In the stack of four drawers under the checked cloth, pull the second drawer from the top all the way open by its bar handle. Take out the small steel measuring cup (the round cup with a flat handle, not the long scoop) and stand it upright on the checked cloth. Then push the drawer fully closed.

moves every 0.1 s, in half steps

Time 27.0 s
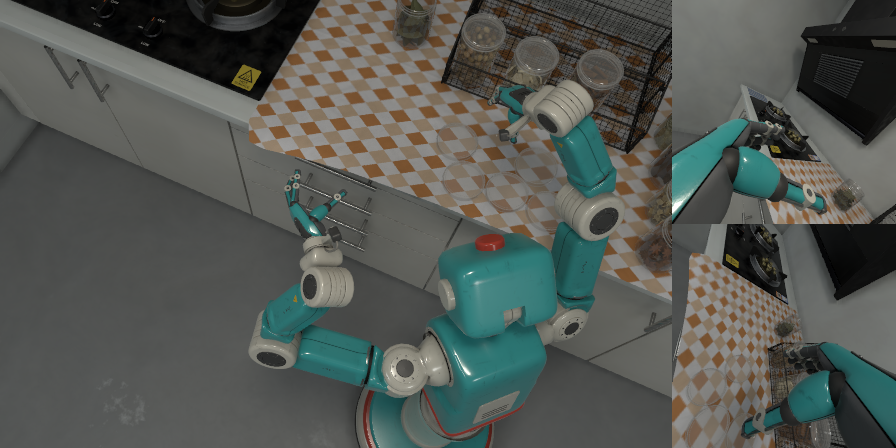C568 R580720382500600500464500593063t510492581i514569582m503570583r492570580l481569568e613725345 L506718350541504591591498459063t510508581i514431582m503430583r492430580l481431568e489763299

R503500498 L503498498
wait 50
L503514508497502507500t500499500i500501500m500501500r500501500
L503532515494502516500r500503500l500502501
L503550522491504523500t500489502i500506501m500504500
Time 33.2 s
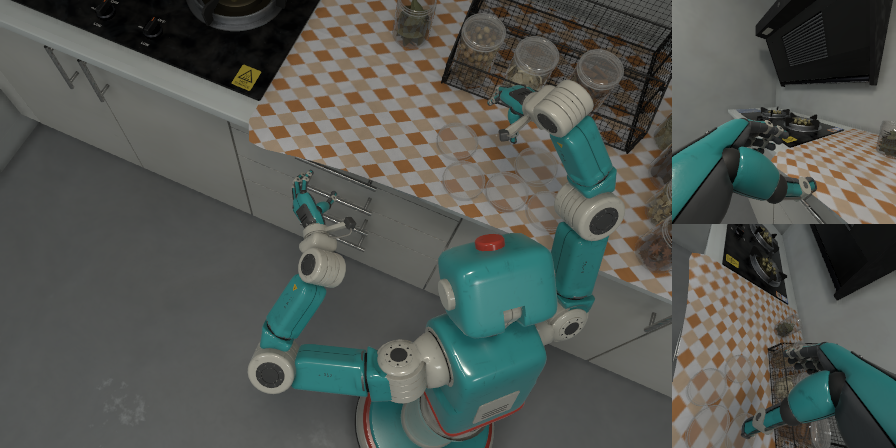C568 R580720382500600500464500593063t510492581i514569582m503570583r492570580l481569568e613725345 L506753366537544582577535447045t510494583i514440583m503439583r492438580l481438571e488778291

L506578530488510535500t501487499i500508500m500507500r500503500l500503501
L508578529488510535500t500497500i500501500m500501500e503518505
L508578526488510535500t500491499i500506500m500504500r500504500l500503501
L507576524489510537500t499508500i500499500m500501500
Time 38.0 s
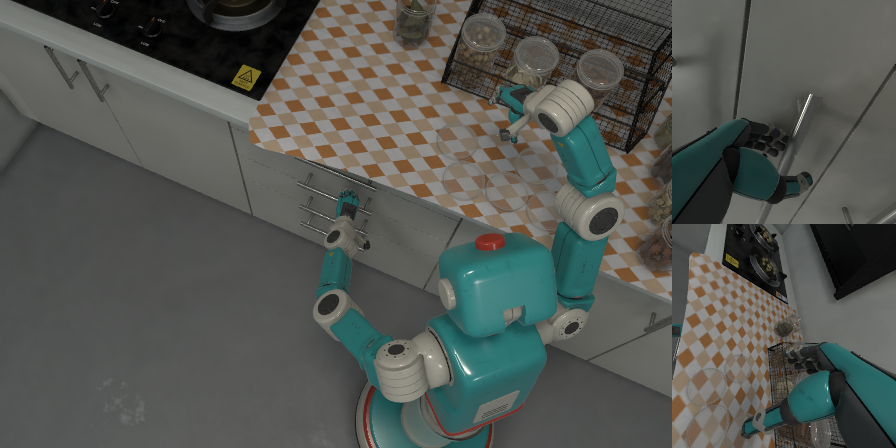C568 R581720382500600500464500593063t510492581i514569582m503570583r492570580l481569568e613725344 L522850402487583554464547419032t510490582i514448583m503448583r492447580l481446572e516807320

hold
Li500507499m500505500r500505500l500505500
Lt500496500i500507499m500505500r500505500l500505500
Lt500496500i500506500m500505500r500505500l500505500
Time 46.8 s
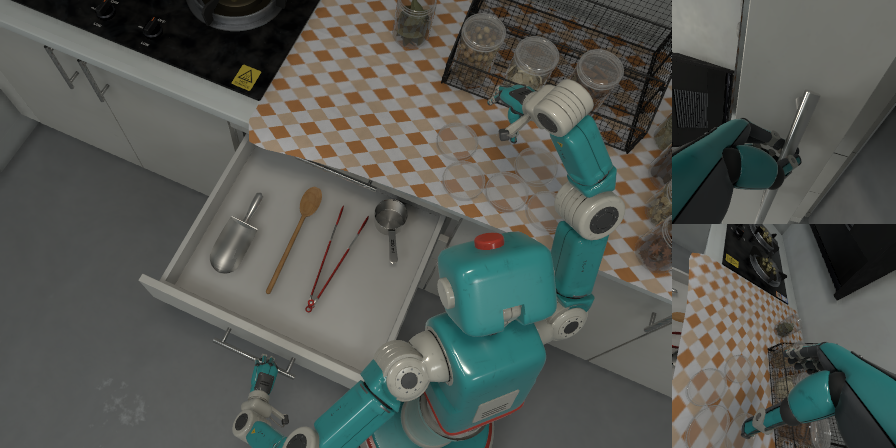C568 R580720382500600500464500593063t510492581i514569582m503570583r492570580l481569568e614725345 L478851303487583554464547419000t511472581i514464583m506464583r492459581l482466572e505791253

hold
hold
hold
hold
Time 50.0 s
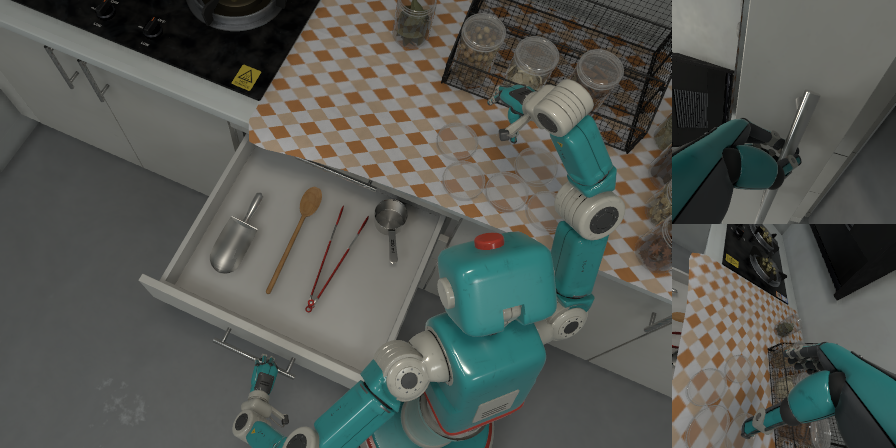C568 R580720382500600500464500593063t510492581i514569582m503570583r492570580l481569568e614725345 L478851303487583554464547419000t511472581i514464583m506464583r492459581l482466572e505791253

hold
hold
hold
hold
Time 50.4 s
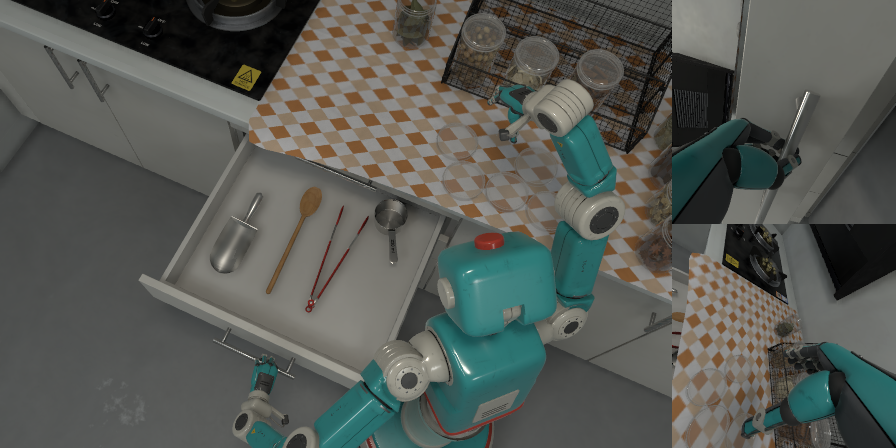C568 R580720382500600500464500593063t510492581i514569582m503570583r492570580l481569568e614725345 L478851303487583554464547419000t511472581i514464583m506464583r492459581l482466572e505791253

hold
hold
hold
hold
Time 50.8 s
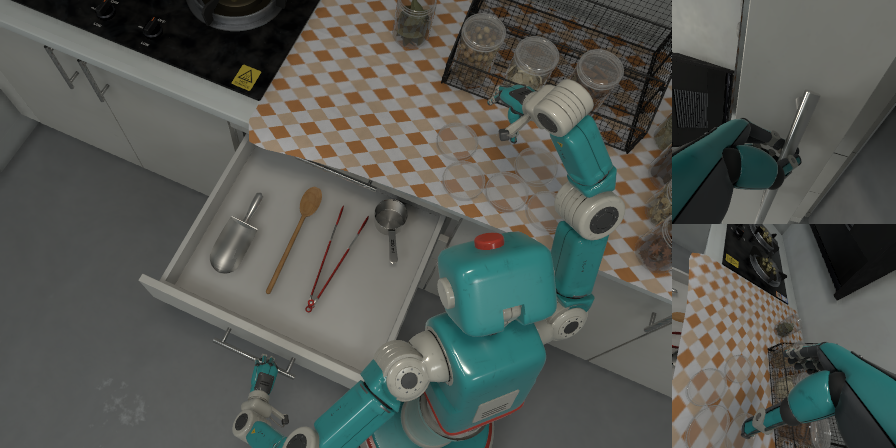C568 R580720382500600500464500593063t510492581i514569582m503570583r492570580l481569568e614725345 L478851303487583554464547419000t511472581i514464583m506464583r492459581l482466572e505791253

hold
hold
hold
hold
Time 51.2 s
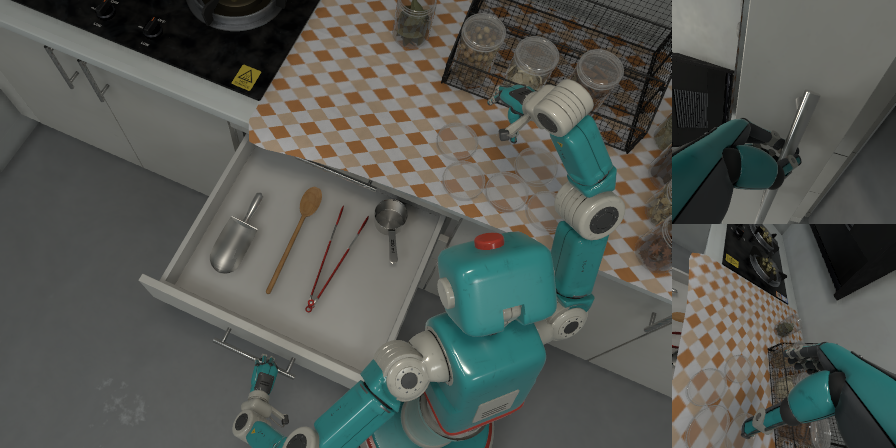C568 R580720382500600500464500593063t510492581i514569582m503570583r492570580l481569568e614725345 L478851303487583554464547419000t511472581i514464583m506464583r492459581l482466572e505791253

hold
hold
hold
hold
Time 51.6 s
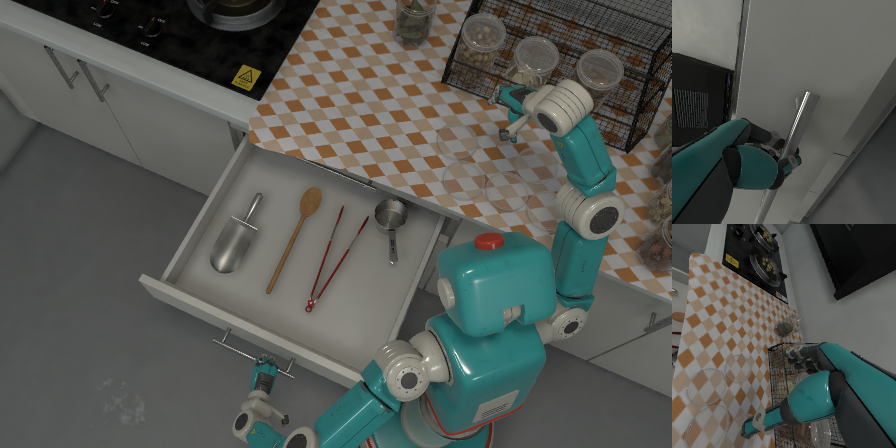C568 R580720382500600500464500593063t510492581i514569582m503570583r492570580l481569568e614725345 L478851303487583554464547419000t511472581i514464583m506464583r492459581l482466572e505791253

hold
hold
hold
hold
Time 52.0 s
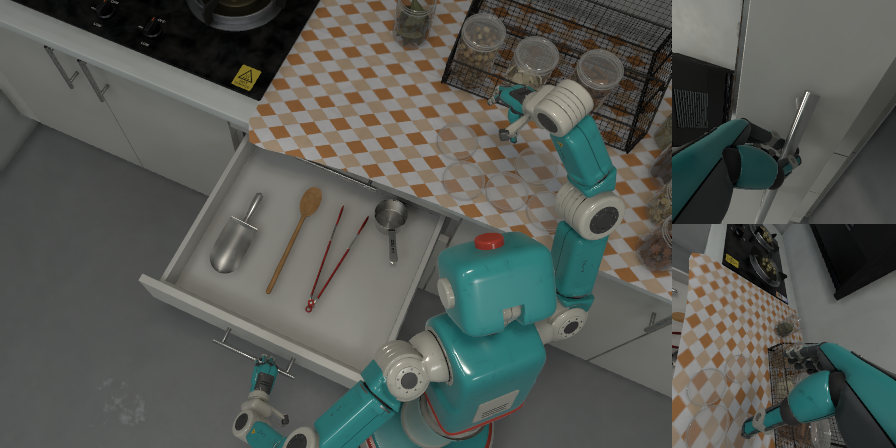C568 R580720382500600500464500593063t510492581i514569582m503570583r492570580l481569568e614725345 L478851303487583554464547419000t511472581i514464583m506464583r492459581l482466572e505791253

hold
hold
hold
hold
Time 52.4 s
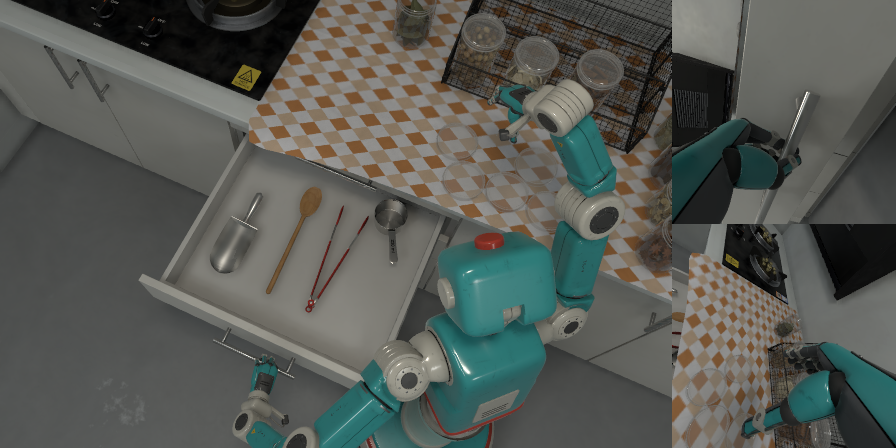C568 R580720382500600500464500593063t510492581i514569582m503570583r492570580l481569568e614725345 L478851303487583554464547419000t511472581i514464583m506464583r492459581l482466572e505791253

hold
hold
hold
hold
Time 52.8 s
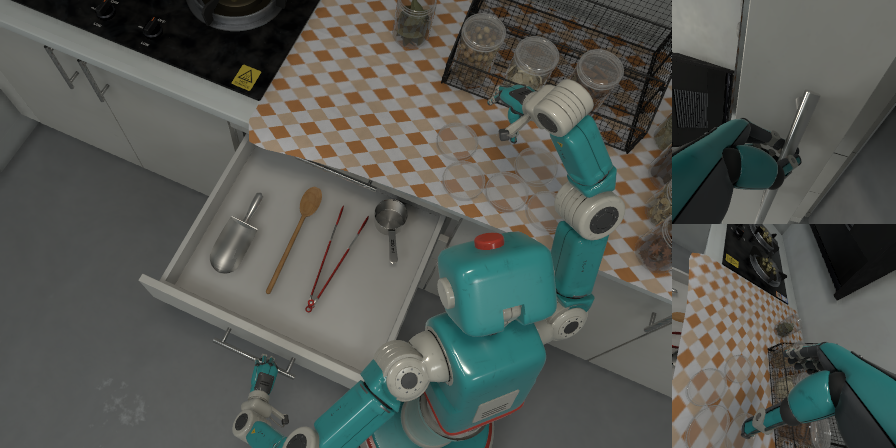C568 R580720382500600500464500593063t510492581i514569582m503570583r492570580l481569568e614725345 L478851303487583554464547419000t511472581i514464583m506464583r492459581l482466572e505791253

hold
hold
hold
hold
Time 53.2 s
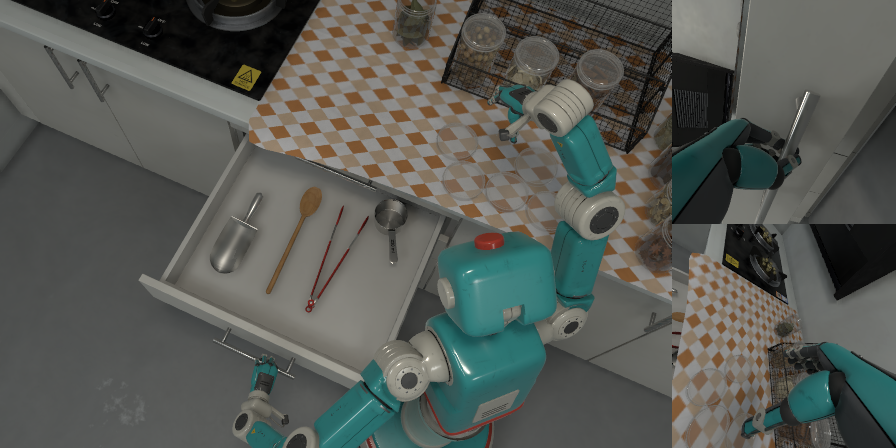C568 R580720382500600500464500593063t510492581i514569582m503570583r492570580l481569568e614725345 L478851303487583554464547419000t511472581i514464583m506464583r492459581l482466572e505791253

hold
hold
hold
hold
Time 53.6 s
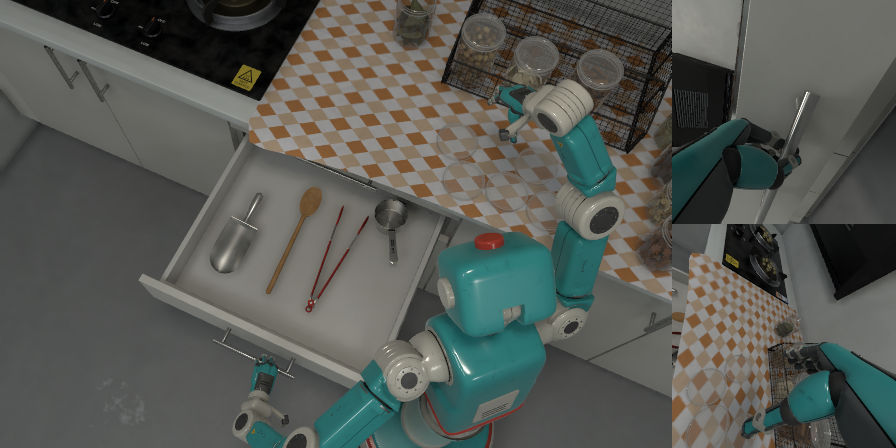C568 R580720382500600500464500593063t510492581i514569582m503570583r492570580l481569568e614725345 L478851303487583554464547419000t511472581i514464583m506464583r492459581l482466572e505791253

hold
hold
hold
hold
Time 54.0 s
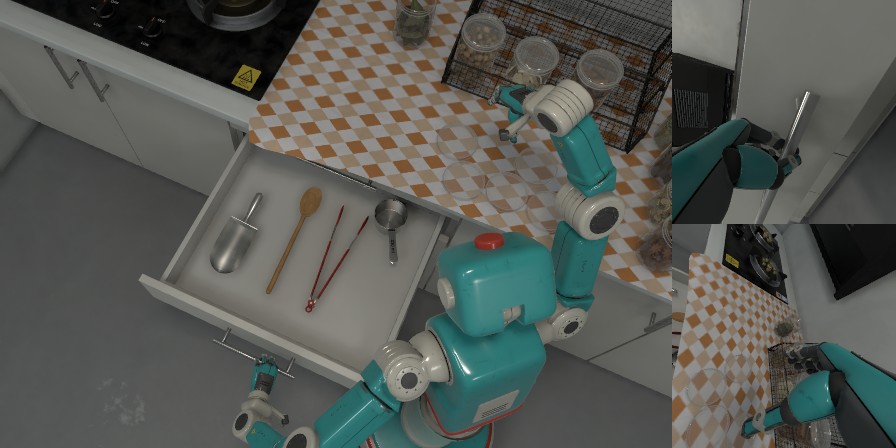C568 R580720382500600500464500593063t510492581i514569582m503570583r492570580l481569568e614725345 L478851303487583554464547419000t511472581i514464583m506464583r492459581l482466572e505791253

hold
hold
hold
hold
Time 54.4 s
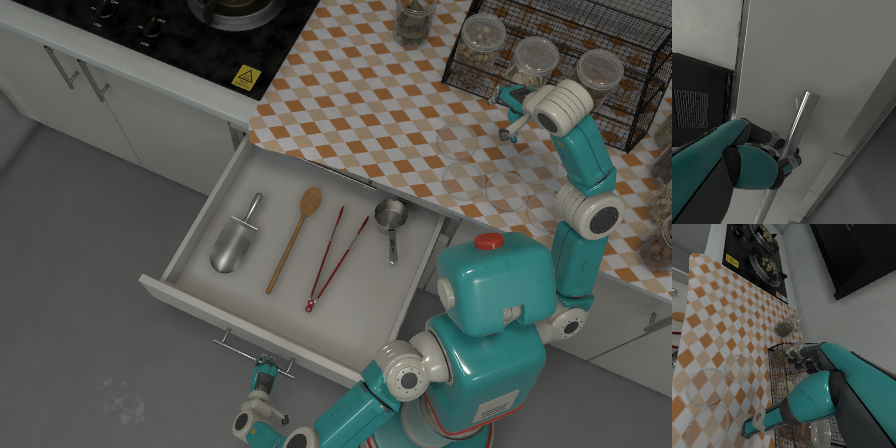C568 R580720382500600500464500593063t510492581i514569582m503570583r492570580l481569568e614725345 L478851303487583554464547419000t511472581i514464583m506464583r492459581l482466572e505791253

hold
hold
hold
hold
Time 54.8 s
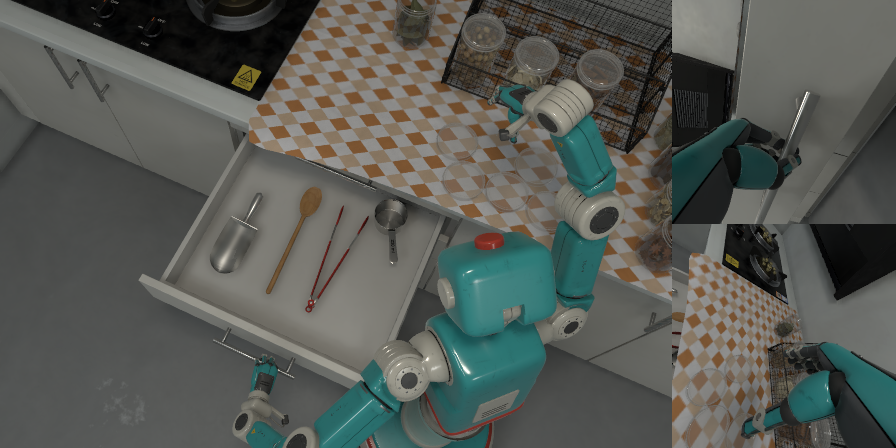C568 R580720382500600500464500593063t510492581i514569582m503570583r492570580l481569568e614725345 L478851303487583554464547419000t511472581i514464583m506464583r492459581l482466572e505791253

hold
hold
hold
hold
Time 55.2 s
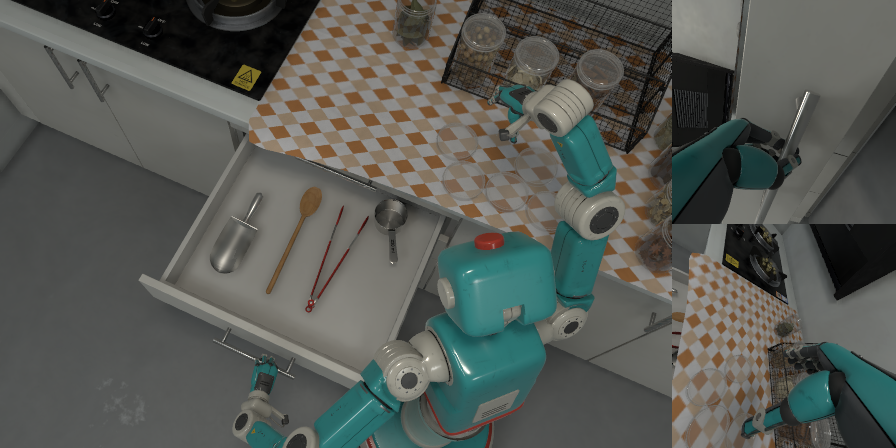C568 R580720382500600500464500593063t510492581i514569582m503570583r492570580l481569568e614725345 L478851303487583554464547419000t511472581i514464583m506464583r492459581l482466572e505791253

hold
hold
hold
hold
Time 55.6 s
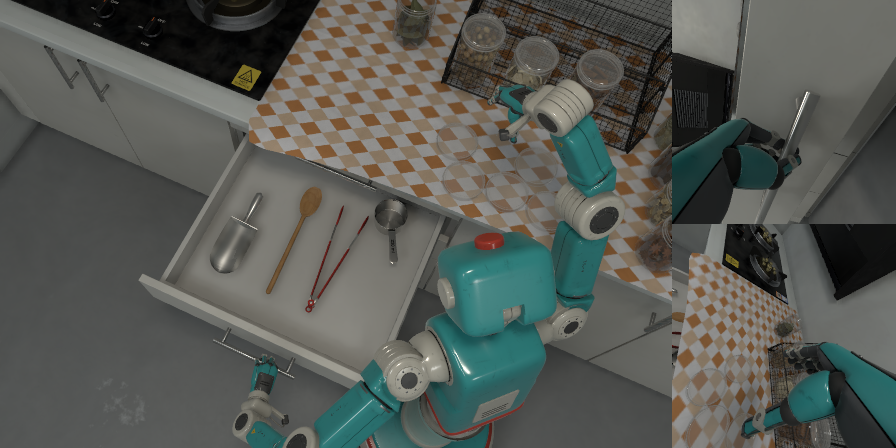C568 R580720382500600500464500593063t510492581i514569582m503570583r492570580l481569568e614725345 L478851303487583554464547419000t511472581i514464583m506464583r492459581l482466572e505791253

hold
hold
hold
hold
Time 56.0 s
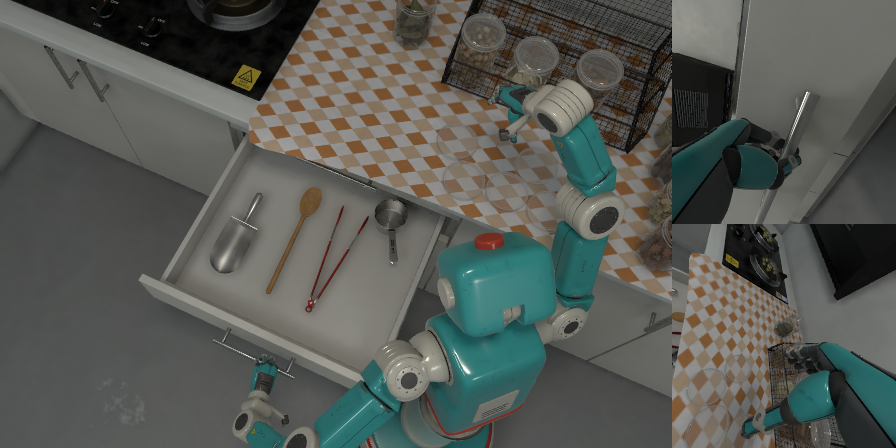C568 R580720382500600500464500593063t510492581i514569582m503570583r492570580l481569568e614725345 L478851303487583554464547419000t511472581i514464583m506464583r492459581l482466572e505791253

hold
hold
hold
hold
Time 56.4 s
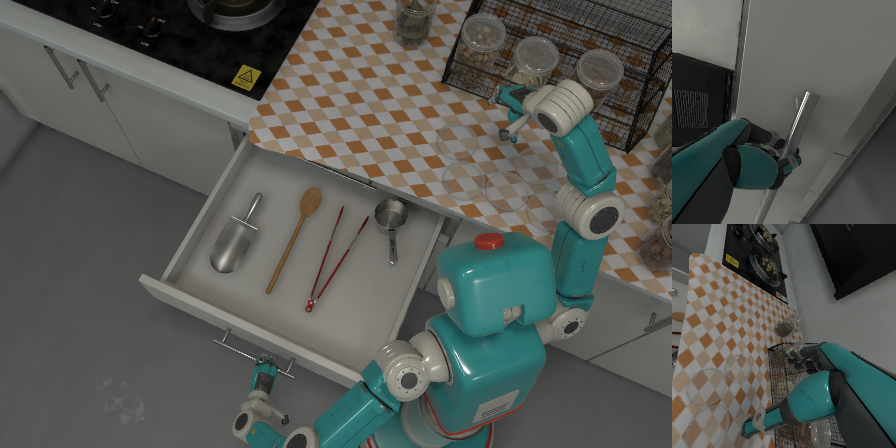C568 R580720382500600500464500593063t510492581i514569582m503570583r492570580l481569568e614725345 L478851303487583554464547419000t511472581i514464583m506464583r492459581l482466572e505791253

hold
hold
hold
L502498499500500500500
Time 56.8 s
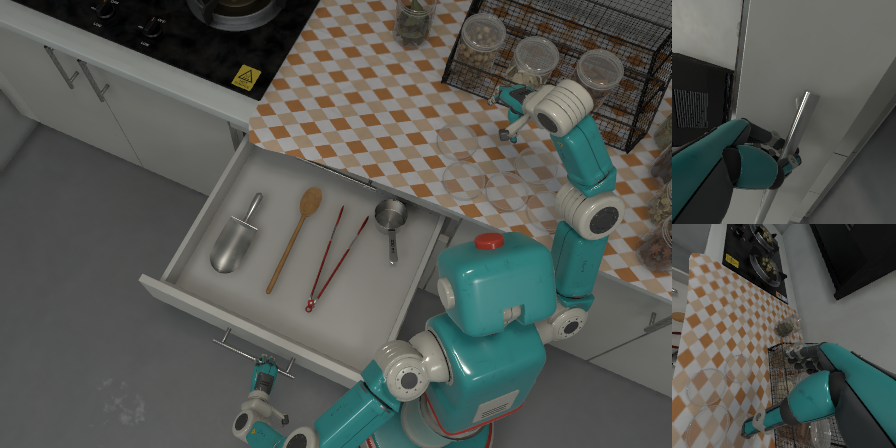C568 R580720382500600500464500593063t510492581i514569582m503570583r492570580l481569568e614725345 L478851303487583554464547419000t511472581i514464583m506464583r492459581l482466572e505791253

hold
hold
Lm497508495
hold
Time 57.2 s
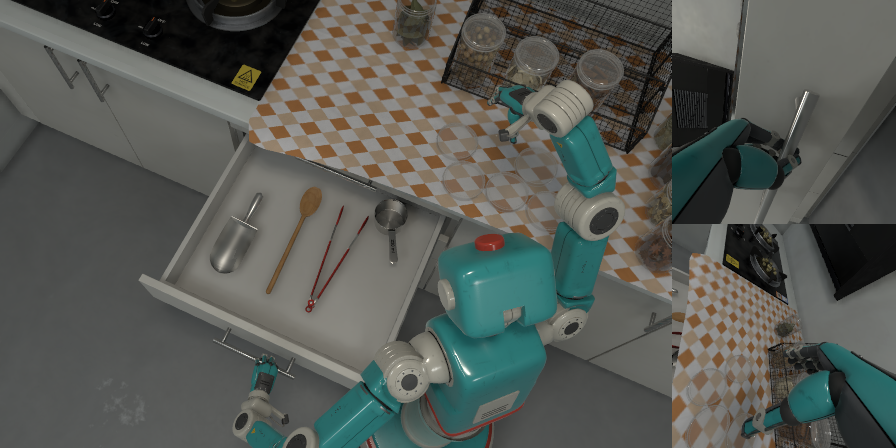C568 R580720382500600500464500593063t510492581i514569582m503570583r492570580l481569568e613725345 L479851303487583554464547420000t511472580i514465583m505465583r492459581l482466572e504792253

L502498499
Lm502510494l500501500
hold
hold
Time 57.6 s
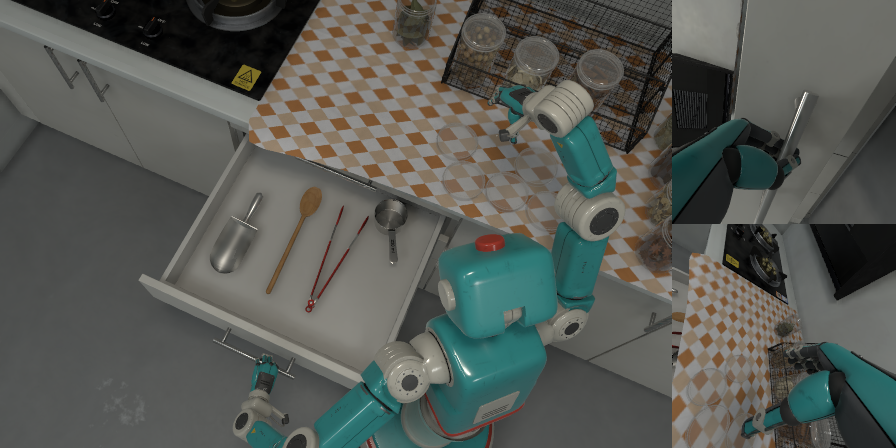C568 R580720382500600500464500593063t510492581i514569582m503570583r492570580l481569568e613725345 L479851303487583554464547420000t511472580i514465583m502465583r492460581l482466572e504792253

L502498499500500500500
hold
hold
Lt504472480m500508495
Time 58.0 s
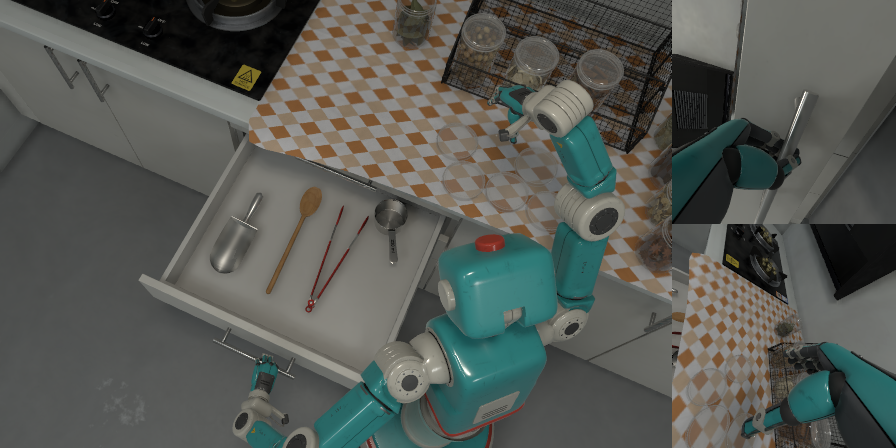C568 R580720382500600500464500593063t510492581i514569582m503570583r492570580l481569568e613725345 L479851303487583555464547420000t511472580i514466583m503465583r492460581l482466572e504792253

Lt503477486i499516492m500506496r500504499
Lt501492497i500506498m500502499r500501500
Lt500501500i500499500m501499500r500499500l500499500
Lt500503500i500497500m501497500r500497500l500498500
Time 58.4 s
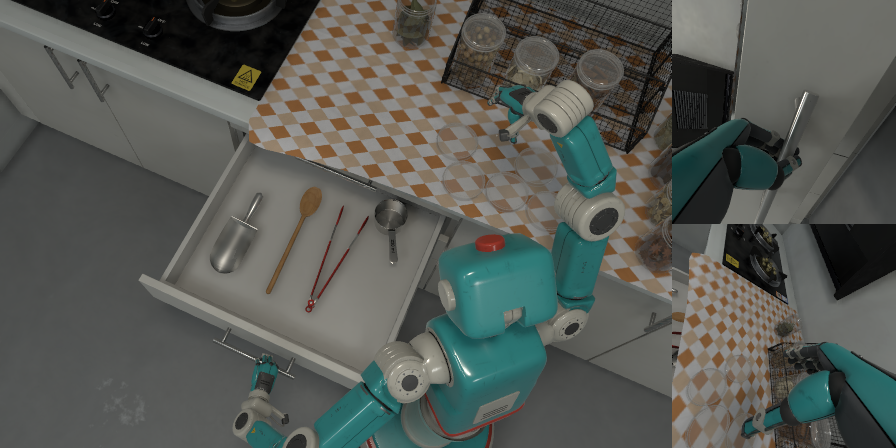C568 R580720382500600500464500593063t510492581i514569582m503570583r492570580l481569568e613725345 L479851303487583555464547420000t511474581i514464583m502464583r492459581l482466572e504792253

Lt500504500i500496500m500495500r500496500l500495500
Lt500512501i500488499m501488500r500492499l500486500
L503498501t500510501i500489499m500489499r500494500l500488500
Lt499507501i500493500m500494500r500497500
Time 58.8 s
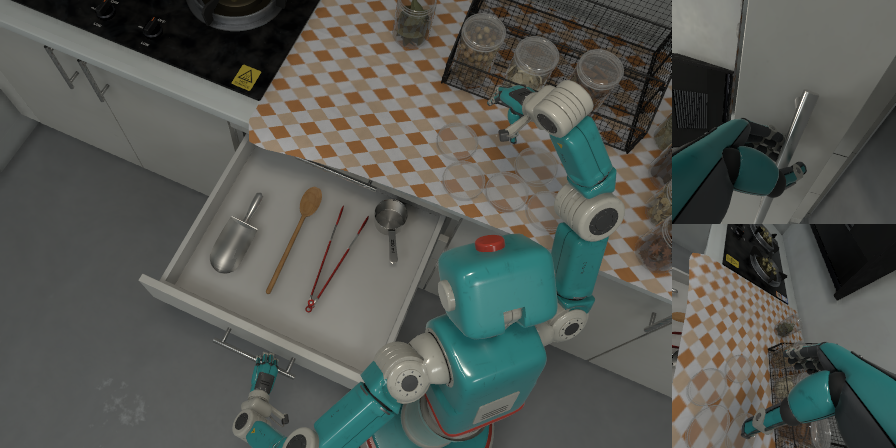C568 R580720382500600500464500593063t510492581i514569582m503570583r492570580l481569568e613725345 L479851303487583554464547420014t511481581i514457583m503456583r491454580l482458572e504792253

Ll500496500
Li500501500r500501500
L501494497t500503500i500498500m500498500r500498500l500496500
L498474489500498500500
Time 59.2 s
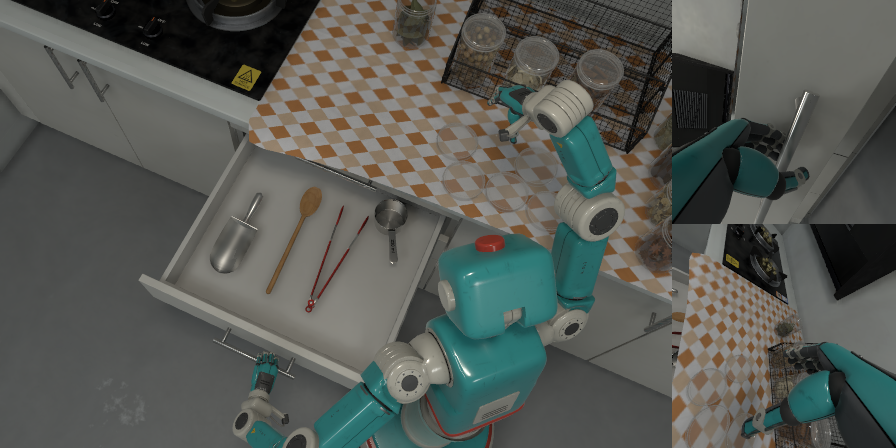C568 R580720382500600500464500593063t510492581i514569582m503570583r492570580l481569568e613725345 L479851303487583554464547420023t510485582i514453583m503452583r491452581l482451572e504791253

L493452483502500499500t500503500i500496500m500497500r500497500l500497500
L481442486505506494500t500502500i500498500l500498500
L467442498511514488500
L459446511516522484500
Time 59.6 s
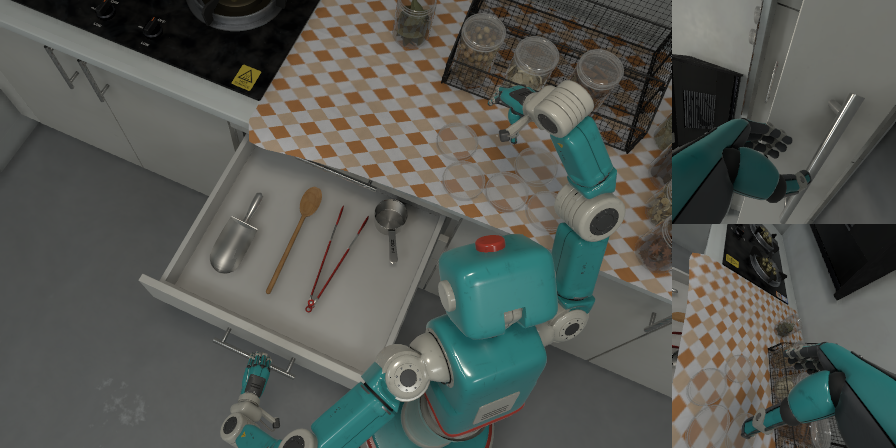C568 R580720382500600500464500593063t510492581i514569582m503570583r492570580l481569568e613725345 L474840301494581558463552423029t510488582i514449583m503449583r491449581l482448572e502785253

L460446523516528484500
L472444534510534493500
L487444545503536501500
L501450550499538506500
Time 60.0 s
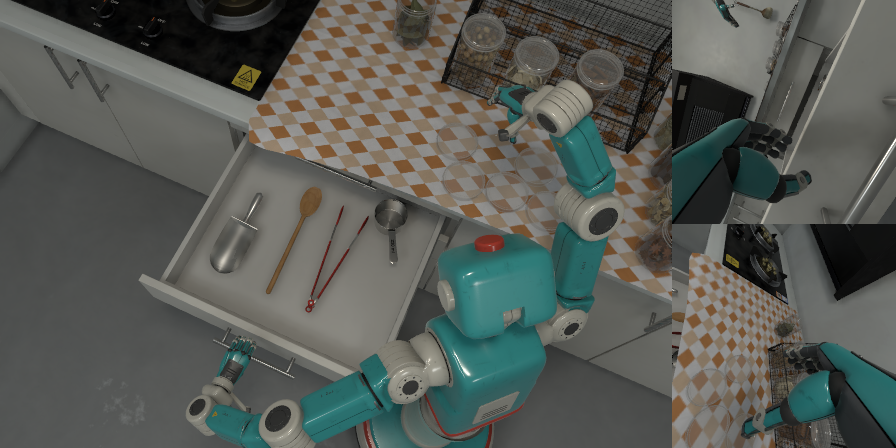C568 R580720382500600500464500593063t510492581i514569582m503570583r492570580l481569568e613725345 L468829309513577563450560437029t510489582i514449583m503449583r491449581l482447572e494785265

L510454554497538509500
L519456560496536512500
L528460566495536513500
L545472573493532515500
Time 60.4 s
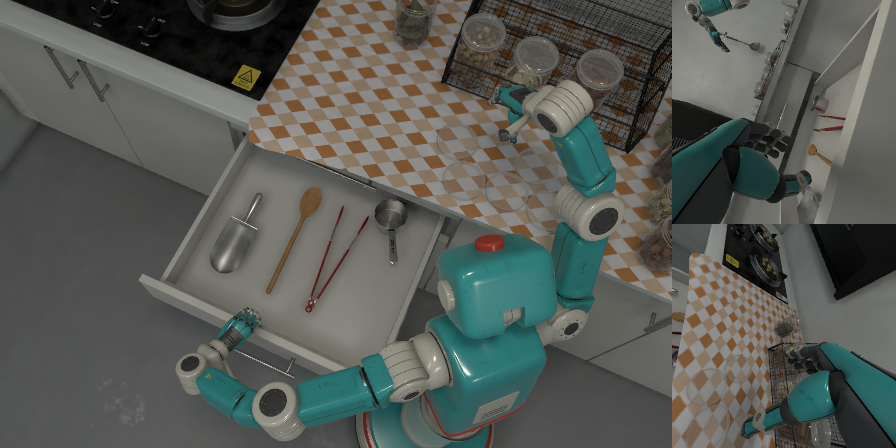C568 R580720382500600500464500593063t510492581i514569582m503570583r492570580l481569568e613725345 L471821321523580555431553451029t510489582i514449583m503449583r491449581l482447572e491783272

L563486581492526517500
L579502579491520518500
L585512575490514517500
L587518574489510515500
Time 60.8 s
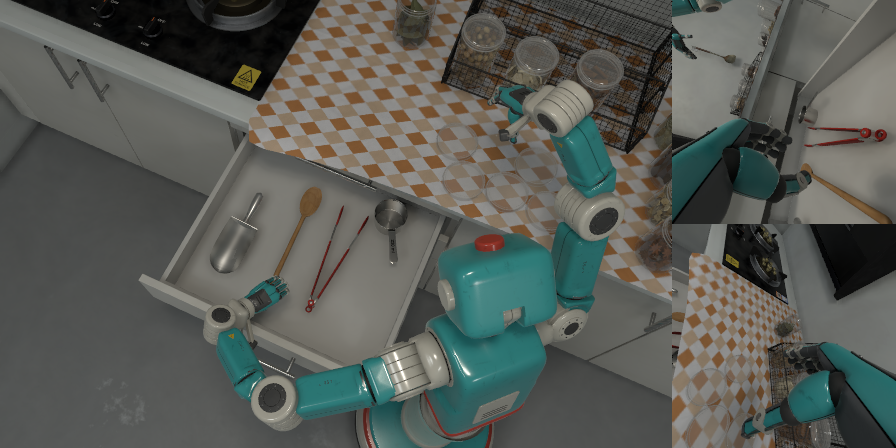C568 R580720382500600500464500593063t510492581i514569582m503570583r492570580l481569568e613725345 L484821336522586546419542459030t510489582i514449583m503449583r491449581l482447572e490784275

L587520574490508514500
L587518574491510516500
L587518574490510517500
L587520574490510517500
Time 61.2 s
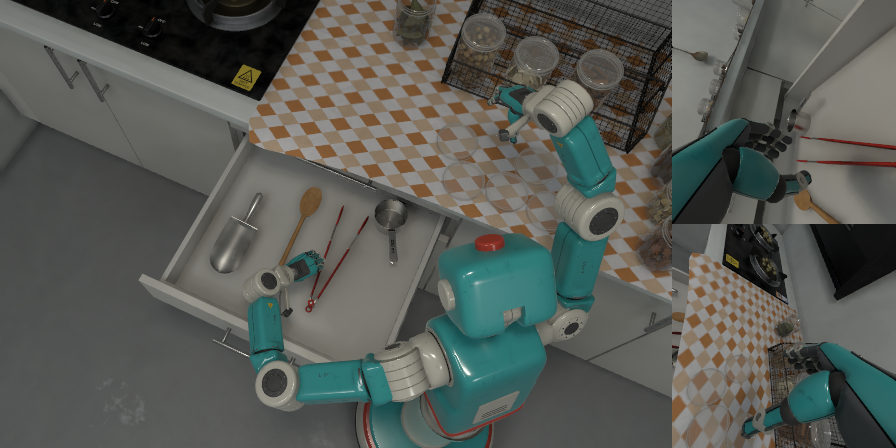C568 R580720382500600500464500593063t510492581i514569582m503570583r492570580l481569568e613725345 L503826353514592536411528463030t510489582i514449583m503449583r491449581l482447572e492792285

L587520574490508517500
L584520573490508517500
L583520572489510515500
L580518567490510514500
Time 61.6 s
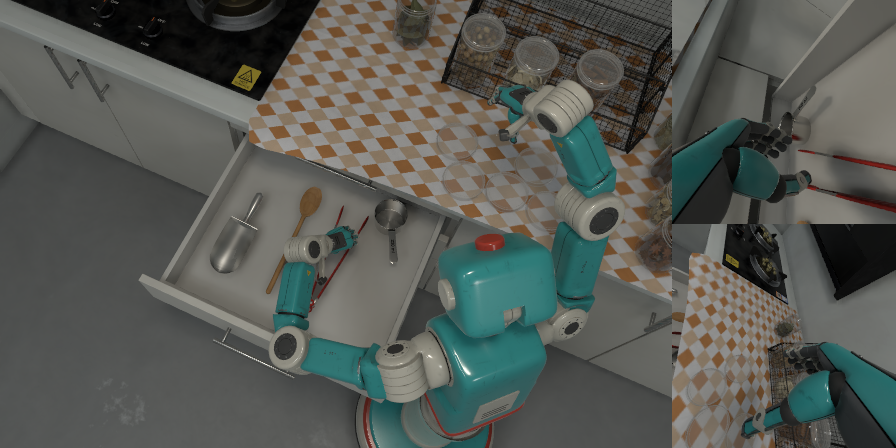C568 R580720382500600500464500593063t510492581i514569582m503570583r492570580l481569568e613725345 L521831369505596528406514468030t510489582i514449583m503449583r491449581l482447572e497798303

L575516563492508513500
L563516554492506513500
L555514545493506512500
L544510535496504508500
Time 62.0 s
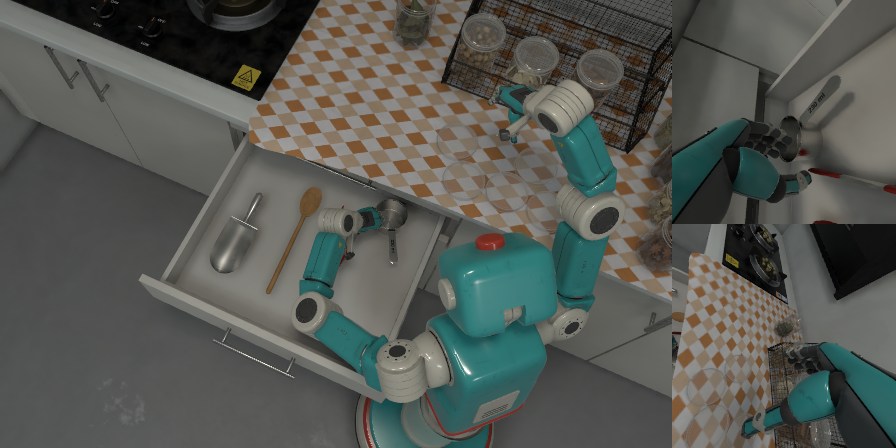C568 R580720382500600500464500593063t510492581i514569582m503570583r492570580l481569568e613725345 L534834381497597522404504472030t510489582i514449583m503449583r491449581l482447572e507799319

L534506525496504505500
L519502514
L507500503
hold
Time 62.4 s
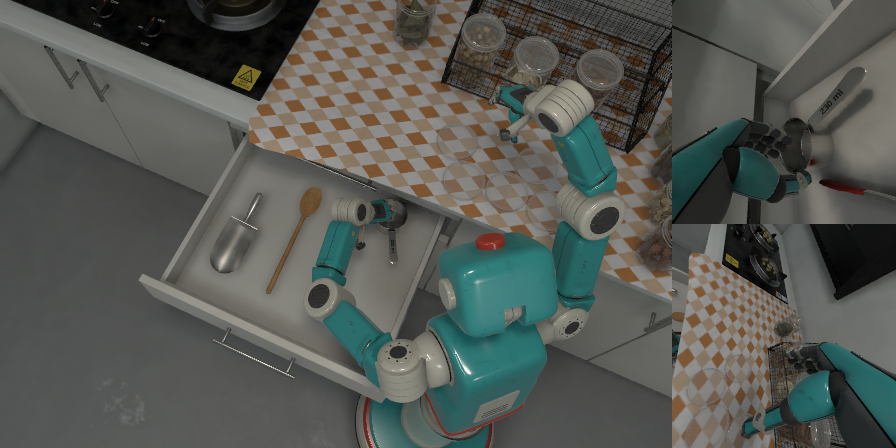C568 R581720382500600500464500593063t510492581i514569582m503570583r492570580l481569568e613725345 L539835385496598520403501474030t510489582i514449583m503449583r491449581l482447572e512798324

hold
hold
hold
hold
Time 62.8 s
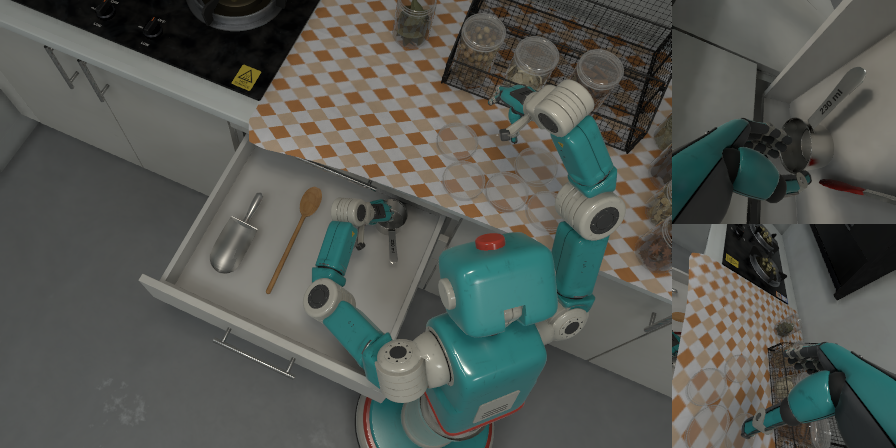C568 R581720382500600500464500593063t510492581i514569582m503570583r492570580l481569568e613725345 L539836385496598520403501474030t510489582i514449583m503449583r491449581l482447572e512798324

hold
hold
hold
hold
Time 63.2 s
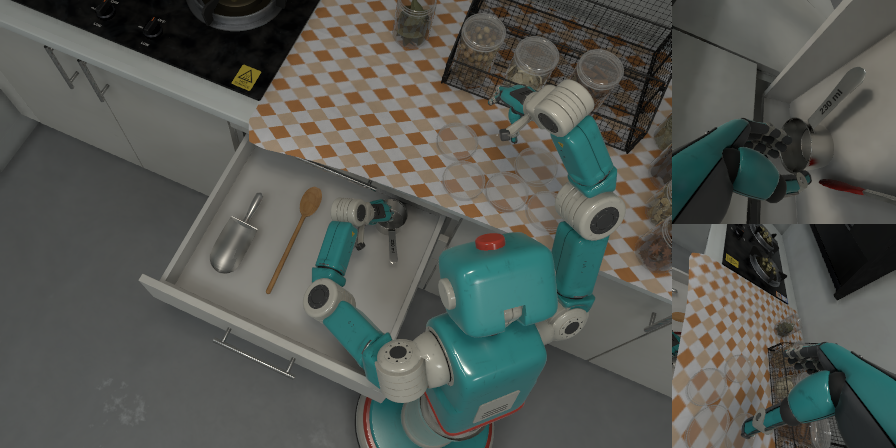C568 R581720382500600500464500593063t510492581i514569582m503570583r492570580l481569568e613725345 L539836385496598520403501474030t510489582i514449583m503449583r491449581l482447572e511798324

hold
hold
hold
hold
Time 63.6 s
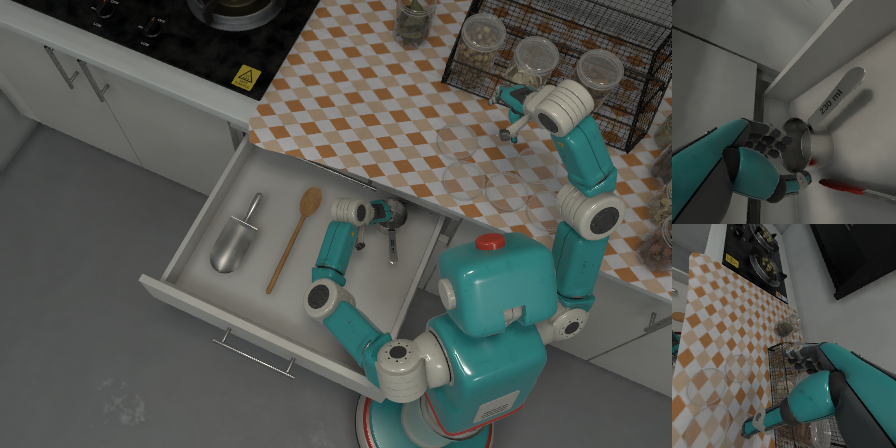C568 R581720382500600500464500593063t510492581i514569582m503570583r492570580l481569568e613725345 L539836385496598520403501474030t510489582i514449583m503449583r491449581l482447572e511798324

hold
hold
hold
hold
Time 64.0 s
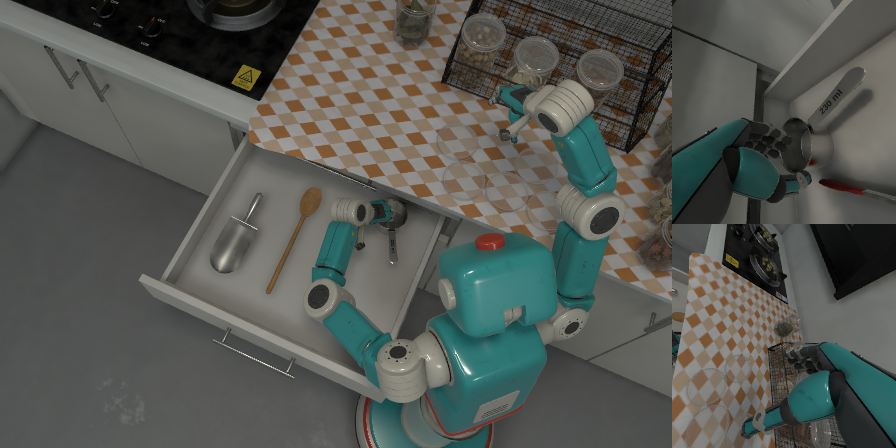C568 R581720382500600500464500593063t510492581i514569582m503570583r492570580l481569568e613725345 L539836385496598520403501474030t510489582i514449583m503449583r491449581l482447572e511798324

hold
hold
hold
hold
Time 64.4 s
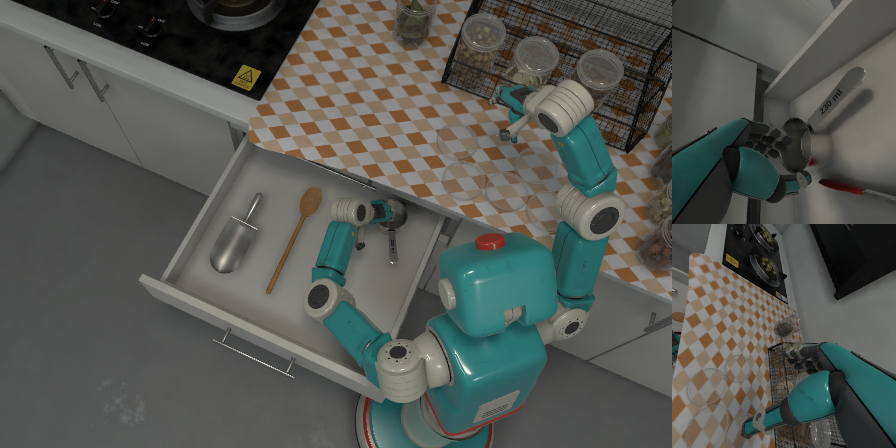C568 R581720382500600500464500593063t510492581i514569582m503570583r492570580l481569568e613725345 L539836385496598520403501474030t510489582i514449583m503449583r491449581l482447572e511798324

hold
hold
hold
hold
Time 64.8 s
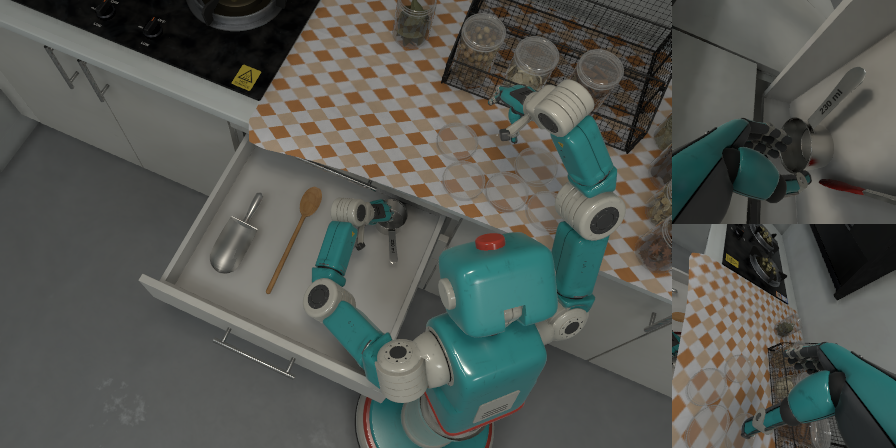C568 R581720382500600500464500593063t510492581i514569582m503570583r492570580l481569568e613725345 L539836385496598520403501474030t510489582i514449583m503449583r491449581l482447572e511798324

hold
hold
hold
hold
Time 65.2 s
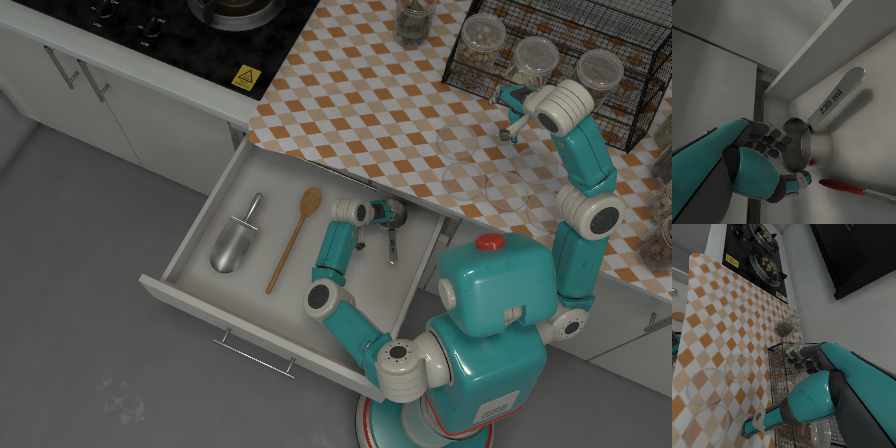C568 R581720382500600500464500593063t510492581i514569582m503570583r492570580l481569568e613725345 L539836385496598520403501474030t510489582i514449583m503449583r491449581l482447572e511798324

L510514508501502502500
L516530516501504502500
L513540513
L505544504500502500500
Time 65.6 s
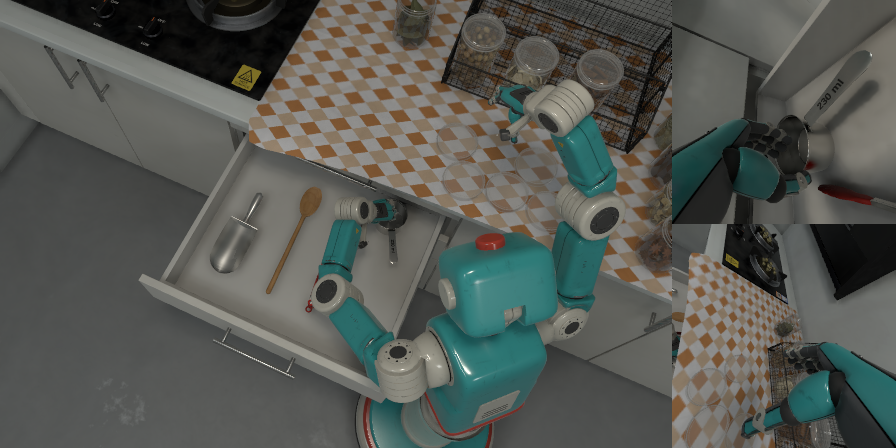C568 R581720382500600500464500593063t510492581i514569582m503570583r492570580l481569568e613725345 L541841388495598521403501476030t510489582i514449583m503449583r491449581l482447572e516799327

L501540497
L501532494
L502516496
hold
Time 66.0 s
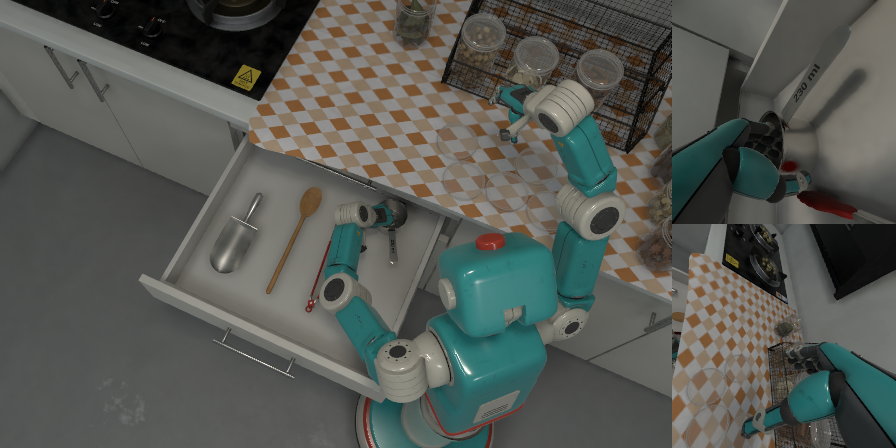C568 R581720382500600500464500593063t510492581i514569582m503570583r492570580l481569568e613725345 L541848388496598521403501476030t510489582i514449583m503449583r491449581l482447572e520801328

hold
Lt500495500i500506500m500505500r500506500l500505500
hold
L499498496t500495500i500506500m500506500r500506500l500505500
